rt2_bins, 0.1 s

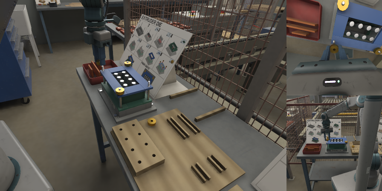R 522 130 147, -1 0 -100, -8 -100 0, 27. Base. Camera 143 -404 427, 64 51 -57, 64 -76 3

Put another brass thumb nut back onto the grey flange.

0 130 128 127 128 128 128 213 128 128 128
